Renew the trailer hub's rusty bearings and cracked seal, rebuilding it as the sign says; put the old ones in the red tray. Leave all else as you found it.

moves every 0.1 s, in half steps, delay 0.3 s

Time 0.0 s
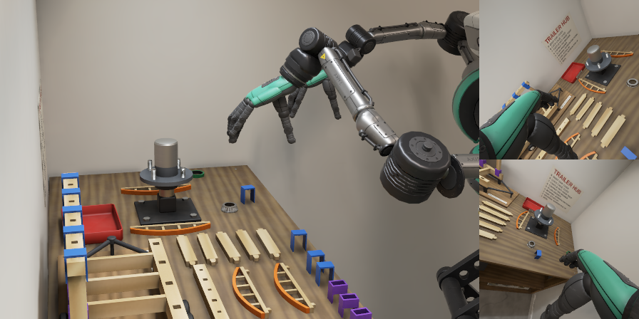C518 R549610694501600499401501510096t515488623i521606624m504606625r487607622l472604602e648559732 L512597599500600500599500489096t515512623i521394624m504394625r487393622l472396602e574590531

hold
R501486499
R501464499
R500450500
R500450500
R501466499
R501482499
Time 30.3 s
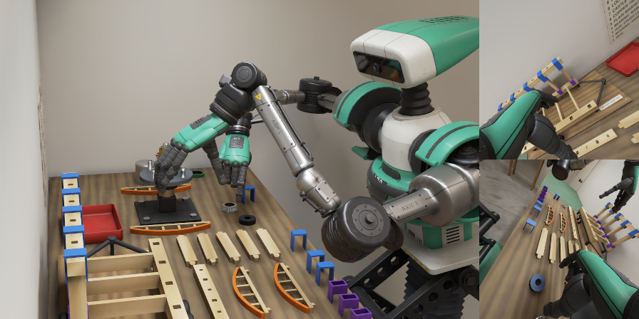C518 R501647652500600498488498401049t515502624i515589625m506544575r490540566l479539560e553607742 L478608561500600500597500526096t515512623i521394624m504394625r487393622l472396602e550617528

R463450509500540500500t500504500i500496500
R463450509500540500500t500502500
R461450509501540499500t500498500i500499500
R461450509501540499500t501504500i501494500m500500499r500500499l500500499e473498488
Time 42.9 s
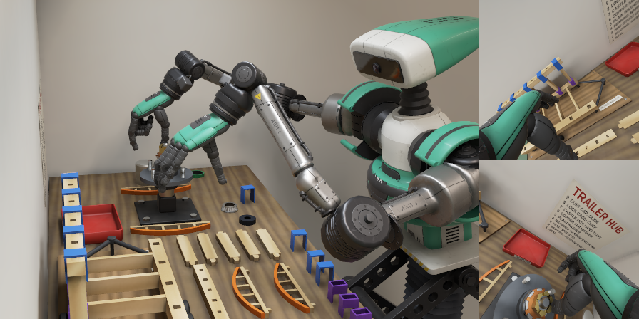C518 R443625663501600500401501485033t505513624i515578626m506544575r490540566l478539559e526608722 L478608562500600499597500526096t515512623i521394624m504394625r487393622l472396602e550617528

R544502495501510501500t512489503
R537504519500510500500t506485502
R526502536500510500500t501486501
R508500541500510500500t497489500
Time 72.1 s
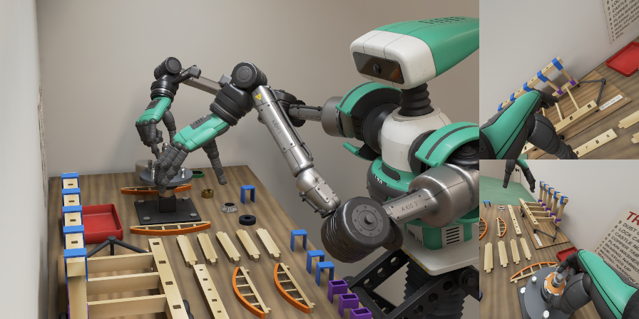C518 R455628663528594480445499417028t515517624i515576625m507544572r491540564l479539557e526613722 L478608561500600500597500526096t515512623i521394624m504394625r487393622l472396602e550618528

Rt500503500i500497500m500500497r499501497l500500498
Rt500501500i500498500m500500497l500501498
Rt500499500i500500499m500500499r499501499l500501499
Rt500498500i500501500m500500501r500501501l500501501
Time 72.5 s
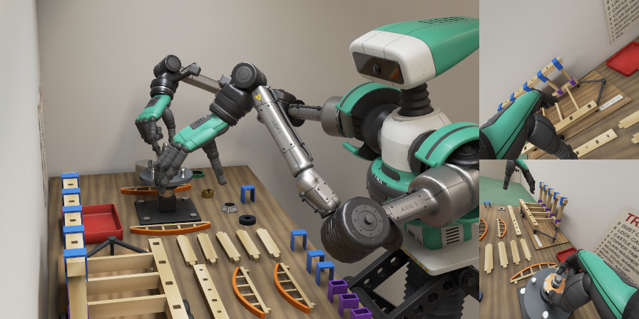C518 R455627663529594480445499417020t516523624i515572625m507544568r491540561l479539555e525612721 L478608561500600500597500526096t515512623i521394624m504394625r487393622l472396602e550618528

R500506500i500502500m500500503r500501502
R500510500t500497501i500503501m500499508r500498504l501498504
R501510501m500500507r500498504
Rt499497500l501498503
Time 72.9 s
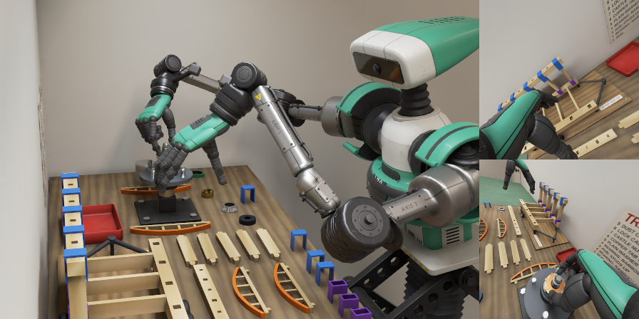C518 R455627663528594480445499417021t515522624i515572625m507544566r490541559l478540553e525612721 L478608561500600500597500526096t515512623i521394624m504394625r487393622l472396602e550618528

R500508500t499496500r500500502l500500502
Rt499495501
R500500500t498495501i499501500r500501501
Rt498495501r500501501l500501501
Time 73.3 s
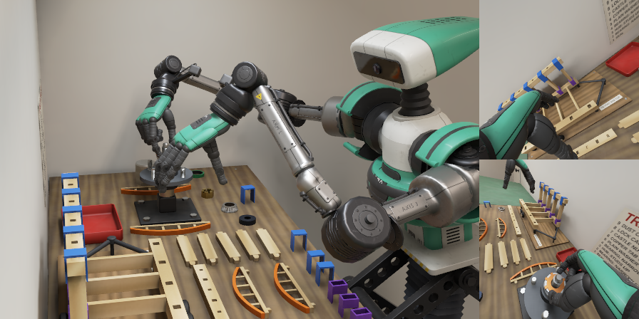C518 R455627663528594480445499417022t516522624i515574626m507544574r490539563l479538557e526612721 L478608561500600500597500526096t515512623i521394624m504394625r487393622l472396602e550618528

Rt498495501r500501501
Rt499498500
Rr500500501
Rt500501500i500501500
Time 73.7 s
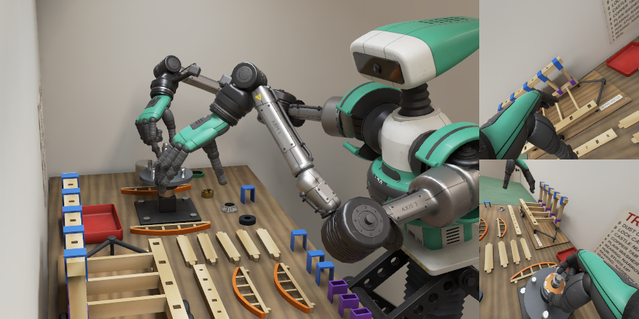C518 R455627663529594480445499417027t515518625i515575626m507544574r490540565l479539559e525612721 L478608561500600500597500526096t515512623i521394624m504394625r487393622l472396602e550618528

Rt501496500i501507500
Rt501492500i501513500
Ri501511500
Ri500504500
hold
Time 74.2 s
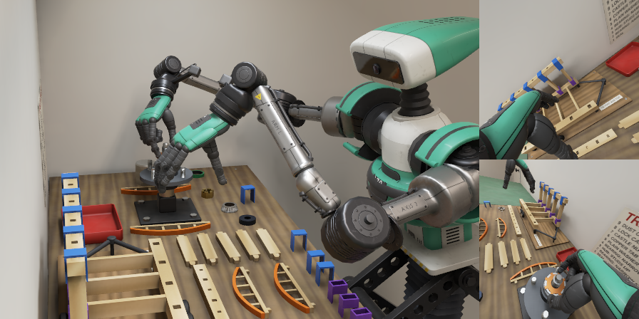C518 R455628663528594480445499417032t515514625i515579626m507544574r490540566l479539560e526612721 L478608561500600500597500526096t515512623i521394624m504394625r487393622l472396602e550618528

hold
hold
Ri500499500
hold
hold
R500500500
R500504500
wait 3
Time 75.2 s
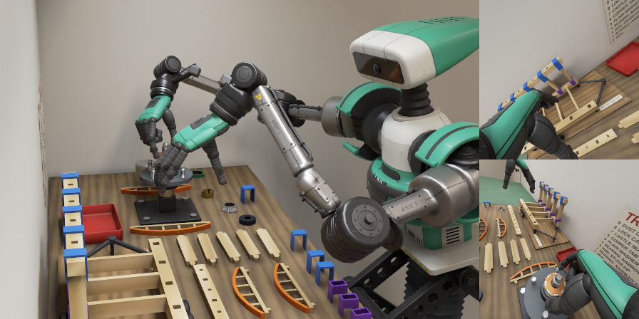C518 R455628663528594480445499417042t515508625i515585626m507544574r490540566l479539560e526612721 L478608561500600500597500526096t515512623i521394624m504394625r487393622l472396602e550618528

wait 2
R501500501500504500500t500502500i500499500
R500500503500508500500t500503500i500497500r500500499
Rt500500499i500499500r500501500
R500500500499504501500t500501500i500498500
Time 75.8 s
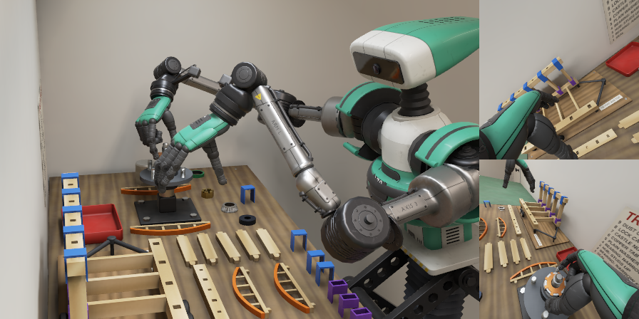C518 R455628663528594480445499417042t515508625i515585626m507544574r490540566l479539560e526613721 L478608561500600500597500526096t515512623i521394624m504394625r487393622l472396602e550618528

Rt500499500i500501500
hold
Rr500499500
Rt500505500i500495500
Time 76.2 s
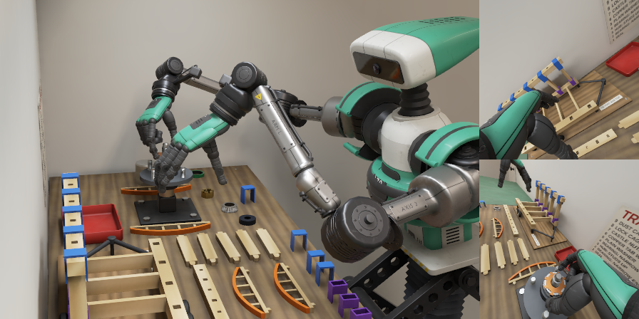C518 R454628664527594479442499419039t515509624i515583626m507544574r490541566l479539559e527613723 L478608561500600500597500526096t515512623i521394624m504394625r487393622l472396602e550618528

Rt500510500i500491500
Rt500504500i500496500r500500499
Rt500499500r500501500
Rt500500499i500497500
Rt500506499i500492499m500500499r500500499l500500499
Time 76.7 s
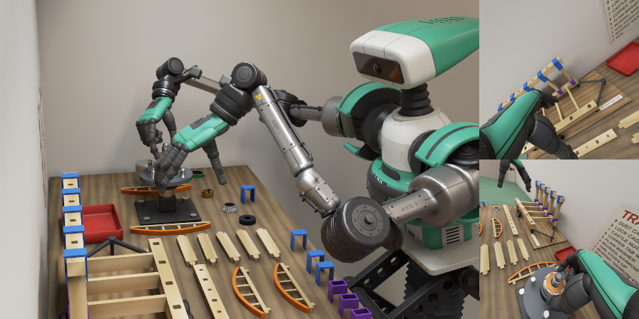C518 R454628664527594478441498419034t515513625i515580626m507544574r490540566l479539559e527613723 L478608561500600500597500526096t515512623i521394624m504394625r487393622l472396602e550618528

Rt501511499i501487498m500500497r500500497l501500497
Rt500510499i501488498
R501496501t500508499i501491499m500500497r500500497
R500494500m500500497r500500497l500500498
R500492500t499505499i500493499m500500497l500500498
Rm500500497r500500497l500500498
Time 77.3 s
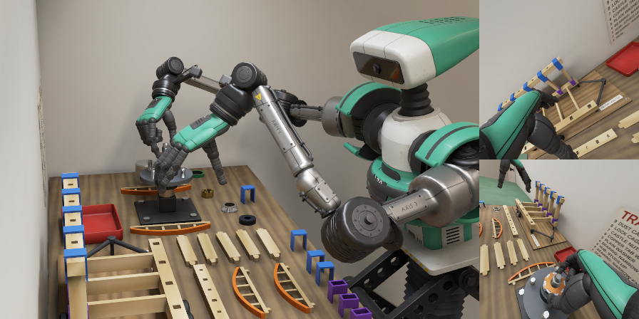C518 R454628663527594478441498419025t516518624i516572625m507544572r490540563l479539557e527613723 L478608561500600500597500526096t515512623i521394624m504394625r487393622l472396602e550618528

Rt500499501i500498500m500500497r500501498l500501498
hold
Rm499500500l500501500
Rt500497500i500504500m500500506r500499503l500499503
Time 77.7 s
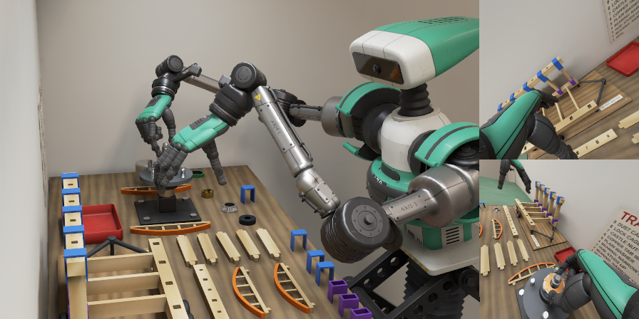C518 R454627663527594478441498419020t515522623i515571625m507544568r490540560l479540555e527613722 L478609561500600500597500526096t515512623i521394624m504394625r487393622l472396602e550618528

Ri500505500m500500506
Rm500500506
Ri500501500r500500502l500500502
Rt500498500i500501500m500500502r500500502
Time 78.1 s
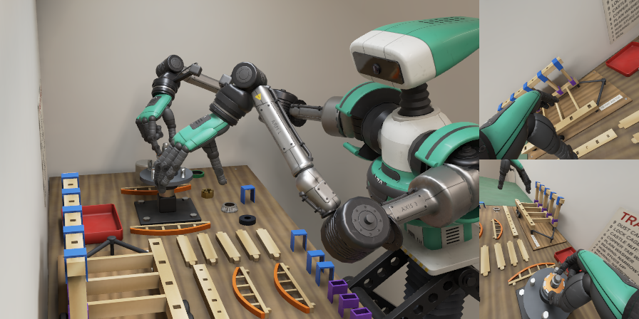C518 R454627663527594478441498419022t515521624i515572625m506544568r491541560l479540554e527612722 L478608561500600500597500526096t515512623i521394624m504394625r487393622l472396602e550618528

Rt500493500i500506500l500500502
Rt500491500i500508500r500500502
Ri500507500
Rr499500502l501500501
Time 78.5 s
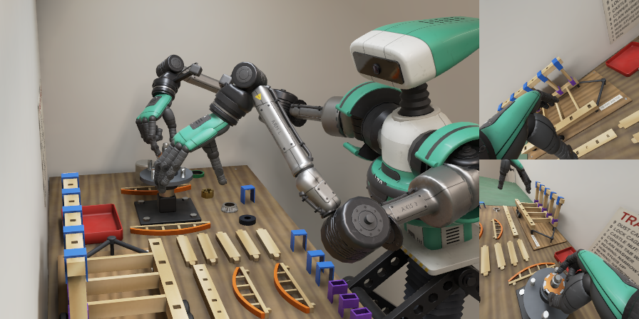C518 R454627664527594478441498419027t515518624i515576625m506544574r491540564l478539558e527612723 L478608561500600500597500526096t515512623i521394624m504394625r487393622l472396602e550618528

hold
Rr500500501
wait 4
R501506499
R501516499
R501518499501500499500
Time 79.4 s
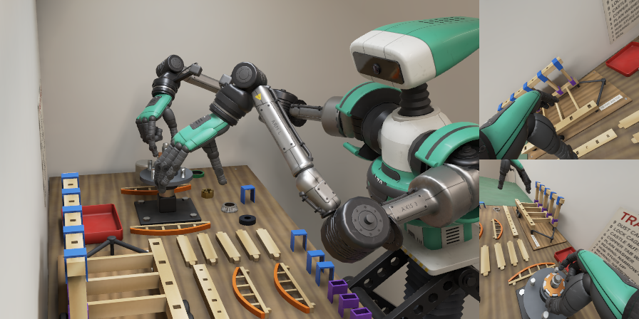C518 R454627664527594478441498419039t515509624i515584625m506544574r490540566l479539559e527612722 L478608561500600500597500526096t515512623i521394624m504394625r487393622l472396602e550618528

hold
hold
hold
hold
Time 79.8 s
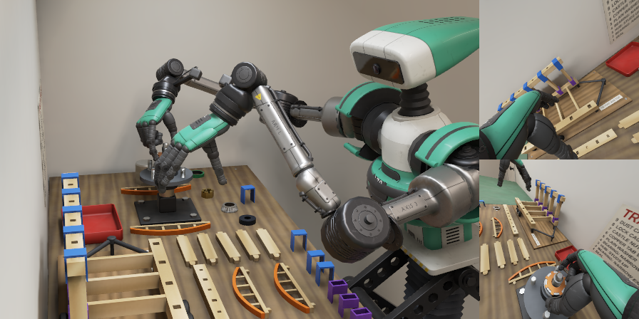C518 R455629663528594479441499419039t515509624i515584625m506544574r490540566l479539559e527613723 L478608561500600500597500526096t515512623i521394624m504394625r487393622l472396602e550618528

Rt500502500i500499500
Rt500505500i500495500
Rt500505500
Rt500505500i500495500
R501500501t500504500i500495500
hold
Rt500501500i500498500
